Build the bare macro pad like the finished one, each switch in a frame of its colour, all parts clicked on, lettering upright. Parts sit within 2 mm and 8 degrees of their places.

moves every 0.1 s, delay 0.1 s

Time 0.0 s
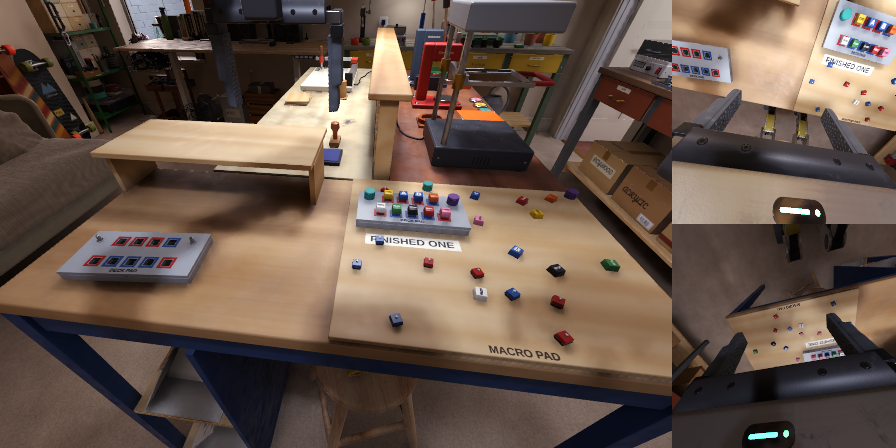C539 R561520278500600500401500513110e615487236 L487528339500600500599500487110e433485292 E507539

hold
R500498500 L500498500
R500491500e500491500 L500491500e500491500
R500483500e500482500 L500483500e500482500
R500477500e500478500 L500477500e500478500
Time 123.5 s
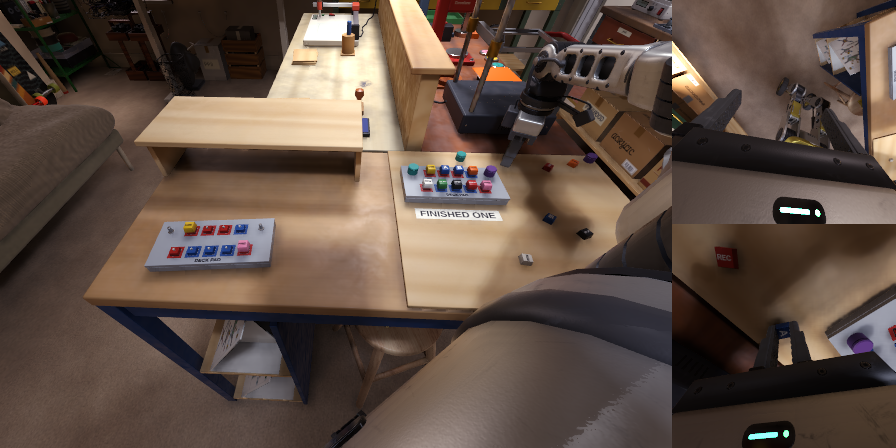C549 R603603388500600500450500414017e596531318 L397534234500600500563500578110e389511170 E466549

R476475489500476500500
R464479483500471500500
R457487479500470500500
R454495478499469500500
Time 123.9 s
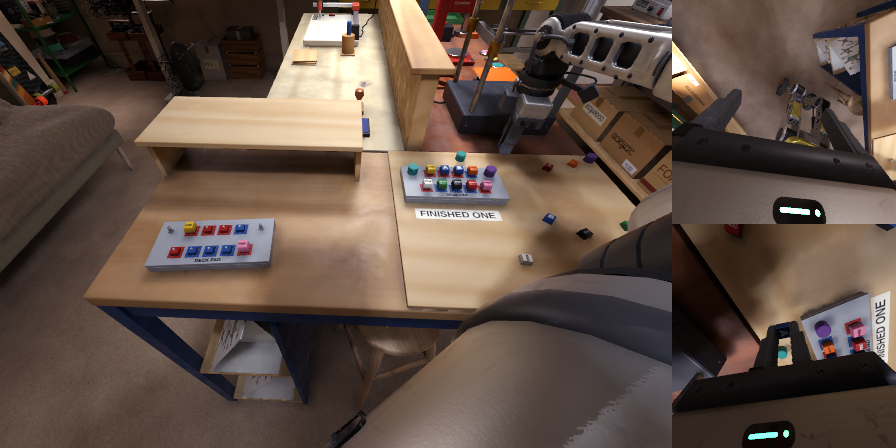C549 R594593383500600501481501402017e602529312 L397534234500600500563500578110e389511170 E466549

R453500478499469500500
R453501478499469501500
R453501478500469501500
R452500479500469501500
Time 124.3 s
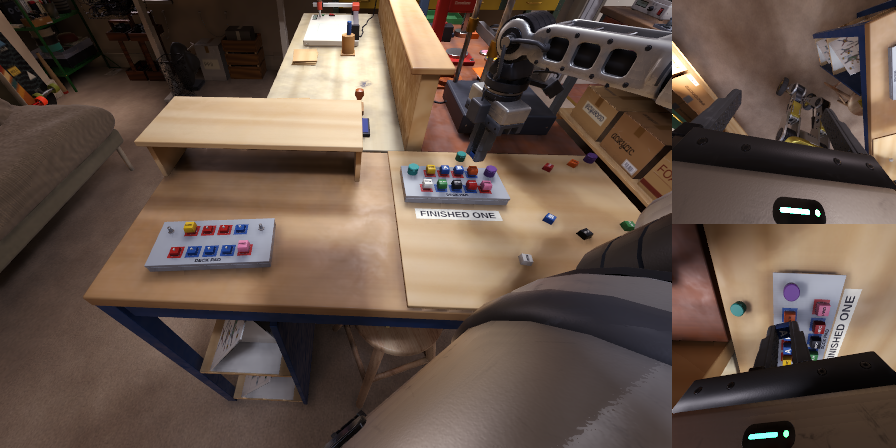C549 R574591374501600500527500404017e605530309 L397534234500600500563500578110e389511170 E466549

R452500479499469500500
R452500480499469500500
R452500481500469500500e487494513
R452500481500469501500e482491515
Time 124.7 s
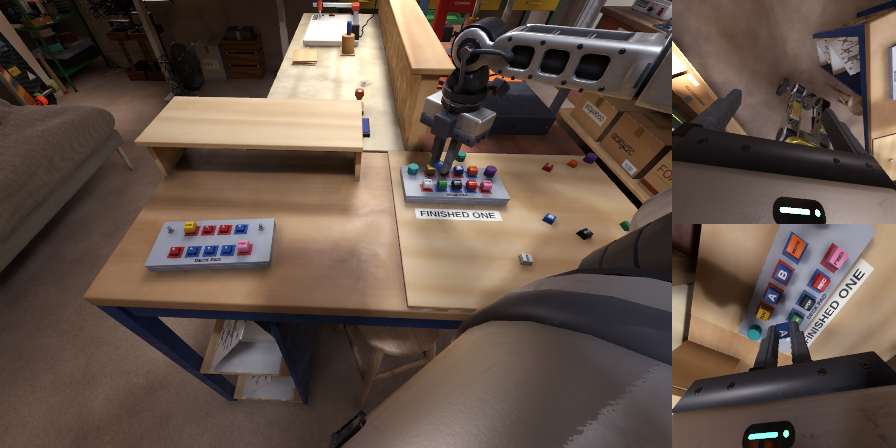C549 R553591365500600500568500427017e602529313 L397534234500600500563500578110e389511170 E466549

R452500482500469501500
R452499483500470500500
R451500483500470500500
R451500484500469500500
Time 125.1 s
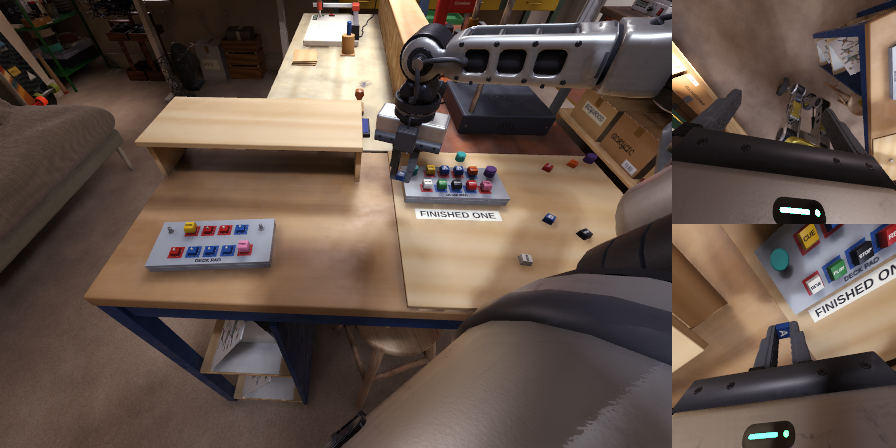C549 R532591357500600500594500465017e593526321 L397534234500600500563500578110e389511170 E466549

R451500485499469500500
R450500486499469501500e462492519
R450500486500469501500
R451499487501469500500
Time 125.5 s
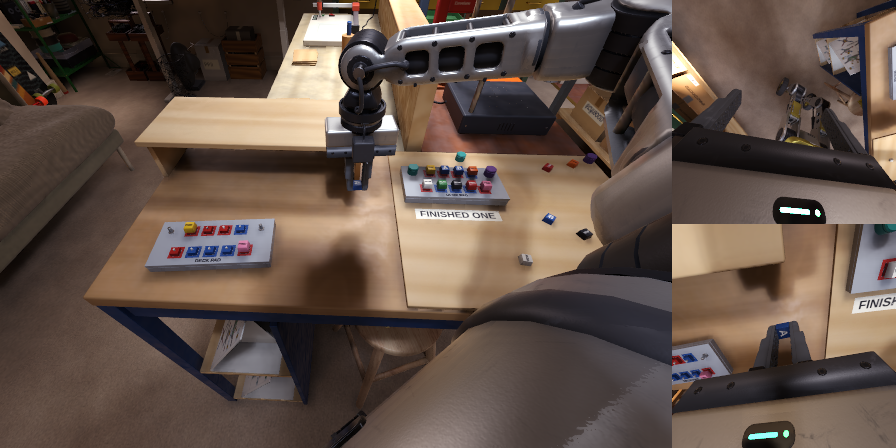C549 R510592351500600500599500512017e578523330 L397534234500600500563500578110e389511170 E466549

R451500487500470500500
R450500488500470501500
R449500489500469501500
R449500489500469500500
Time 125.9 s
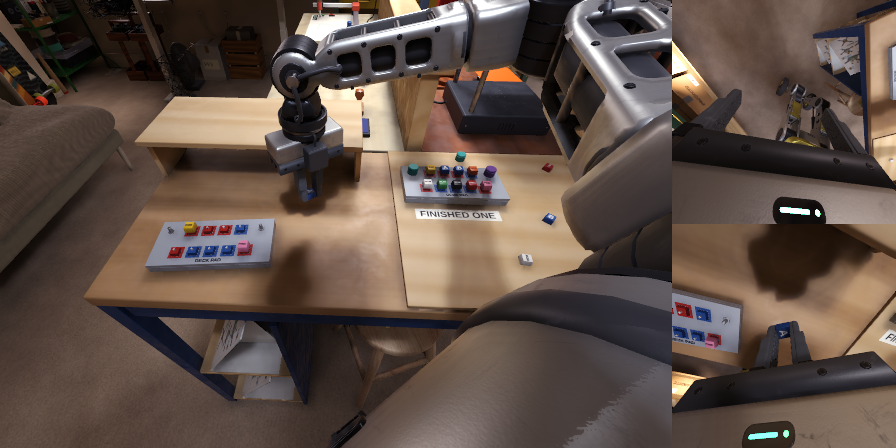C549 R489591345500600500584500555017e559522335 L397534234500600500563500578110e389511170 E466549

R450500489500469500500e451500500
R450500490500469501500e452499496
R450500491500469501500e452503493
R451502491500469500500
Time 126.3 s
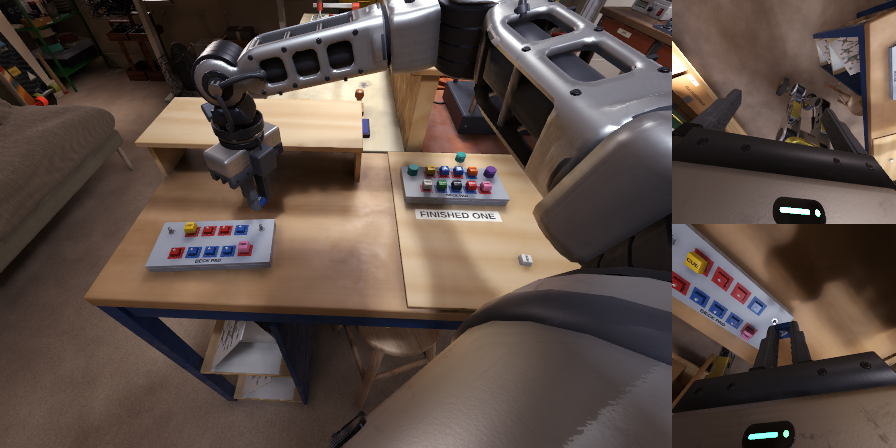C549 R466591341500600500549500587017e537522336 L397534234500600500563500578110e389511170 E466549

R455506492501471500500
R461511493501475501500
R474514496500481501500
R486515498500487501500
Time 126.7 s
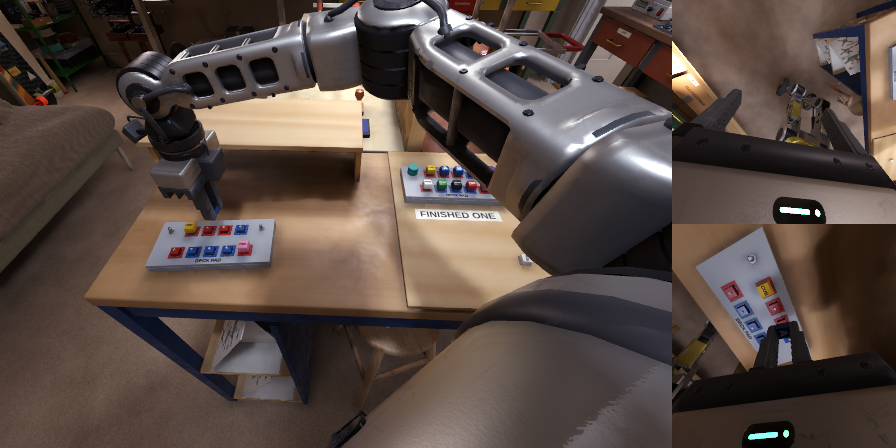C549 R447594337500600500509500600017e517526331 L397534234500600500563500578110e389511170 E466549

R494509500500493501500
R499503500
hold
hold
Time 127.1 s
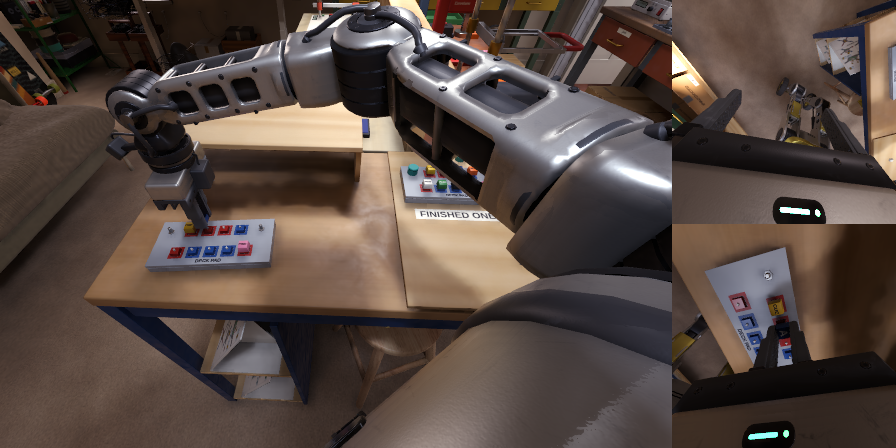C549 R443598337500600500496500600017e514529329 L397534234500600500563500578110e389511170 E466549

R502502499500499499500
R504504497
R503506497
R501507499501500500500
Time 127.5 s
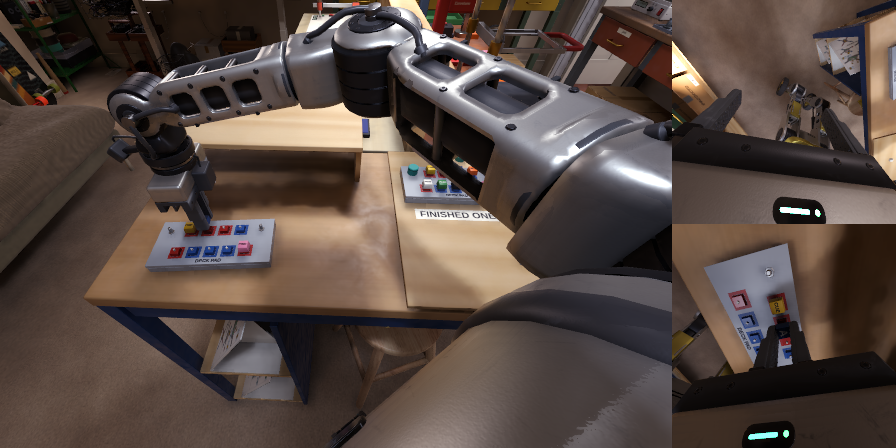C549 R444599336500600500495500600017e514530329 L397534234500600500563500578110e389512170 E466549

R500507500
R500507500
R500510500
R501513500
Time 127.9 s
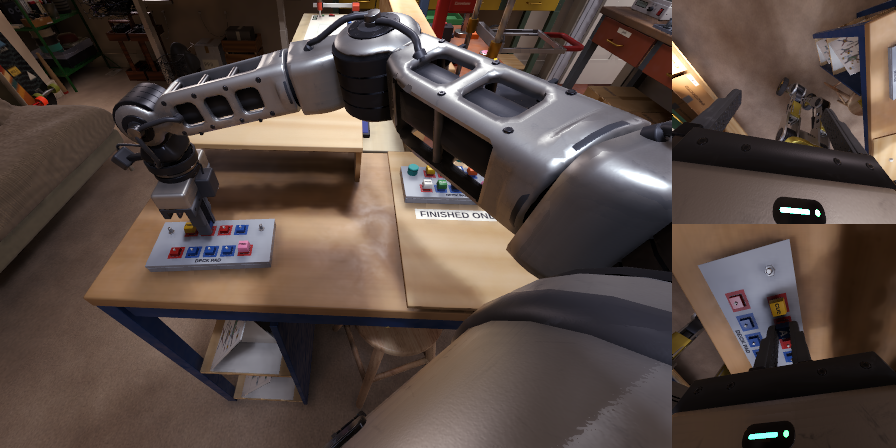C549 R444602336500600501495499600017e514531329 L397534234500600500563500578110e389512170 E466549

R501515500
R501518500
hold
hold
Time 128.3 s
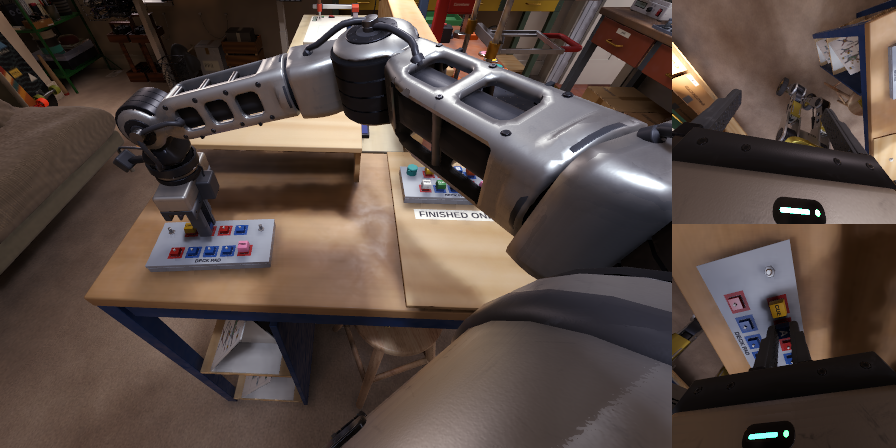C548 R443603336500600501495499600017e513532330 L397534234500600500563500578110e389512171 E466549

R501513500
R501509500
R501506500
R501504500
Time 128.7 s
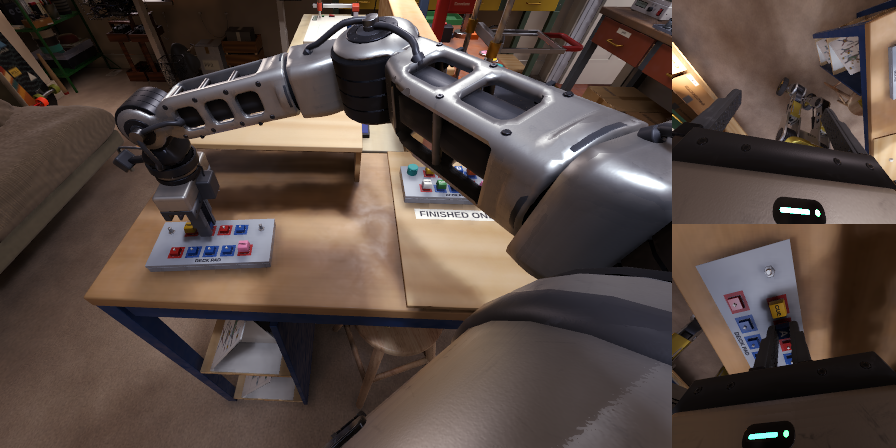C549 R444603336500600501495499600017e514531329 L397534234500600500563500578110e389512170 E466549

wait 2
R501501500
R501499500
R501498500
hold
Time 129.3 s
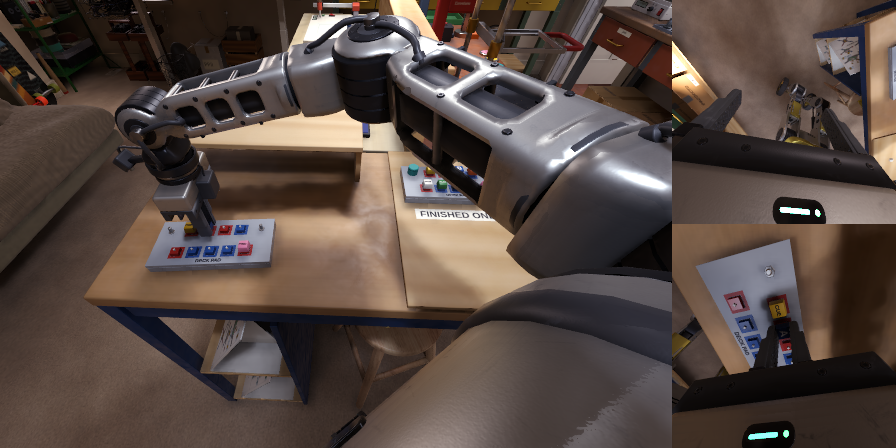C549 R444603336500600501495499600017e514531329 L397534234500600500563500578110e389511170 E466549

hold
R501498500500500500510
R501498500500500500509
hold
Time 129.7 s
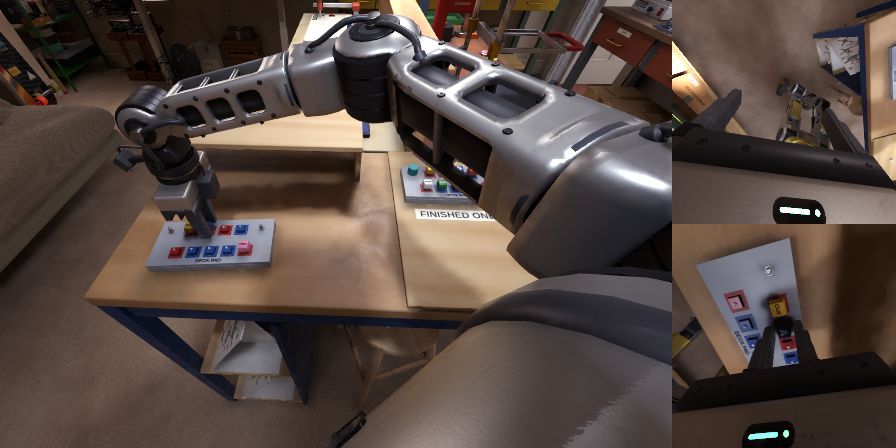C549 R444602336500600501495499600026e514531329 L397534234500600500563500578110e389511170 E466549

hold
R499494500
R500484500
R509479500500501500505
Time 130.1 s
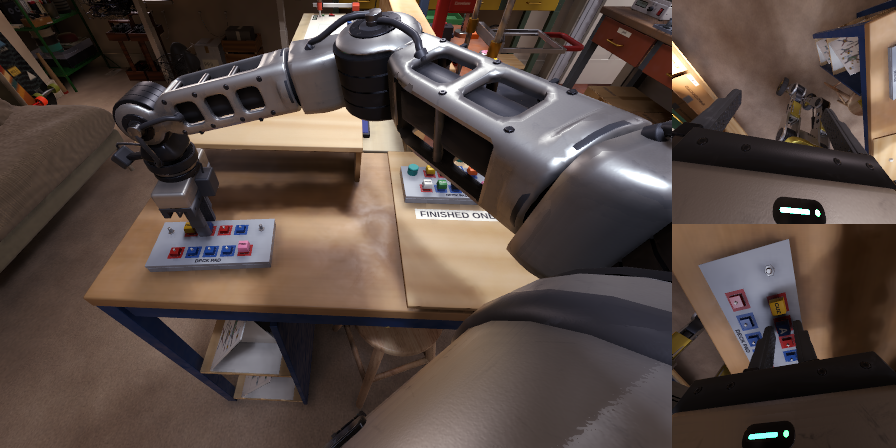C549 R444600336500600501495499600026e514531329 L397534234500600500563500578110e389511170 E466549

R524484502500504500500
R541490503499507500500
R555493503499508500500
R563496503500509499500
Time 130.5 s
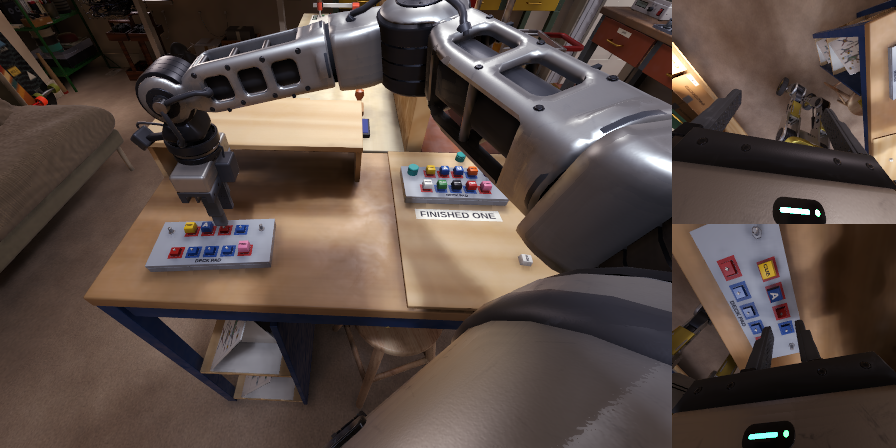C549 R457594337500600500502500600031e525526333 L397534234500600500563500578110e389512170 E466549

R565498503500510499500e563490506
R566499504500510500500
R566499504499510500500
R566500503499510499500
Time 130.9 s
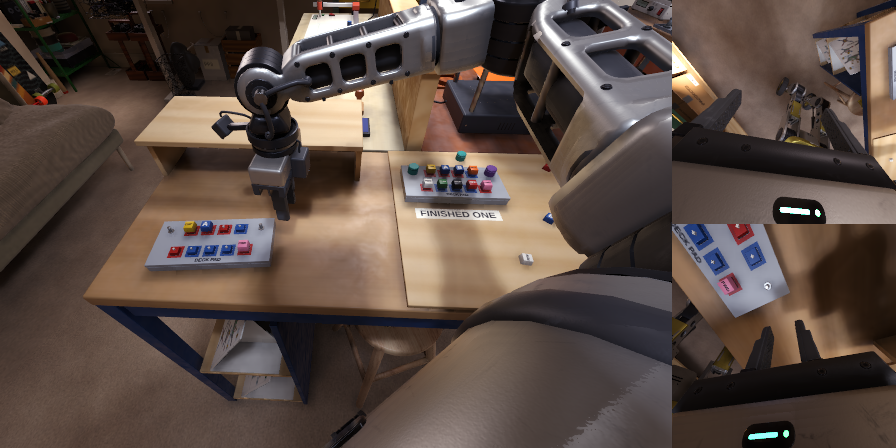C549 R485592338499600501517499599031e552522336 L397533234500600500563500578110e389511170 E466549

R566500503500510499500
R566500504500509499500
R566501504500509499500
R565501504500510499500
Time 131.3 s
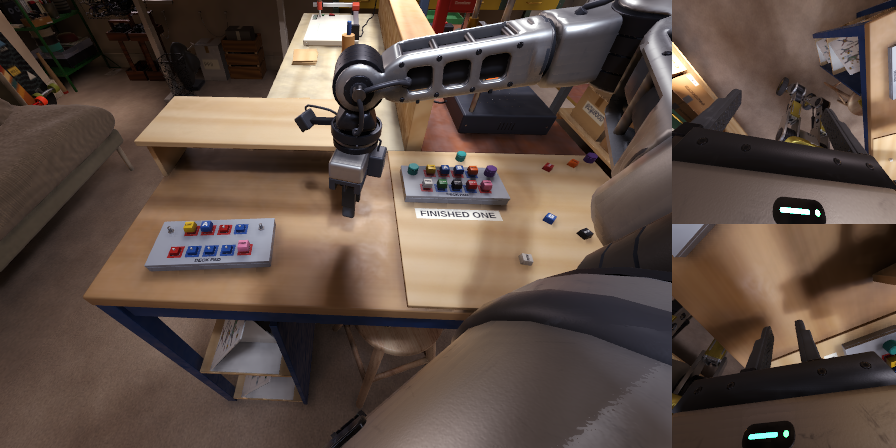C549 R513592339500600500531500595031e580524329 L397533234500600500563500578110e389511170 E466549

R565500503500510500500
R565500503500510500500
R566500504500510499500
R566500504499509499500
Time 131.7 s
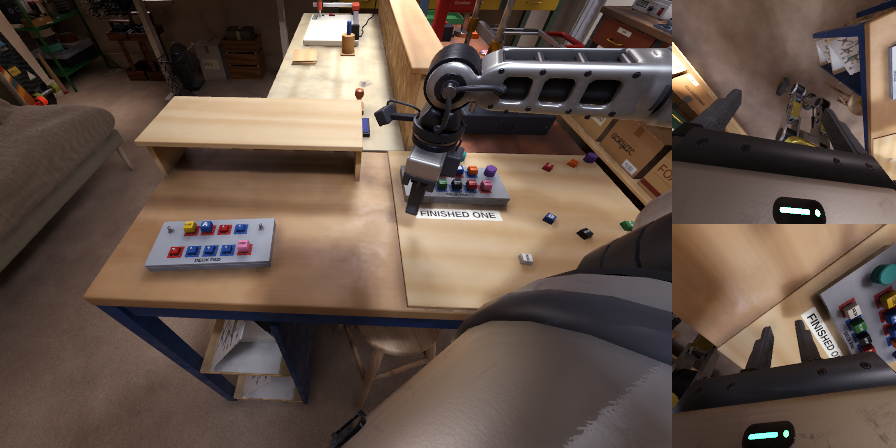C549 R542592340500600501545499590031e604530310 L397533234500600500563500578110e389511170 E466549

R566500504499509499500e527517451
R565500504500510499500e521516454
R564501504500510500500e515511459
R565503503500510499500e511509463
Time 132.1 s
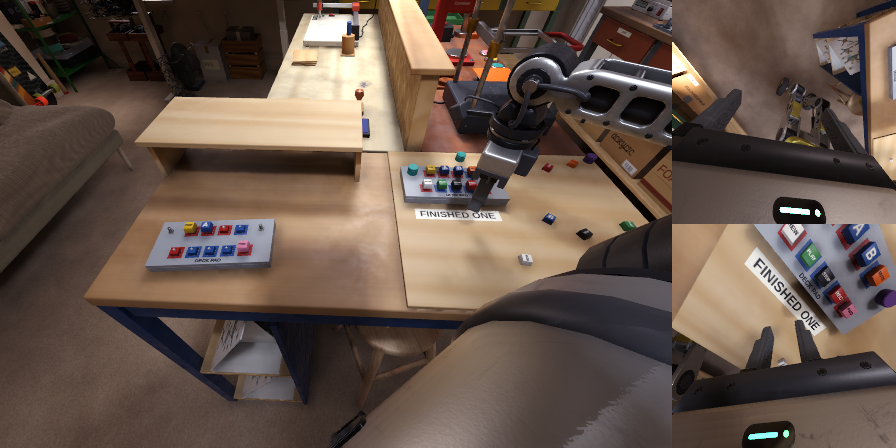C549 R570592342500600500557500582031e616537289 L397534234500600500563500578110e389511170 E466549

R565505504500510499500e507508470
R562507504500509499500e505506475
R556510503500508500500
R544512502500507500500
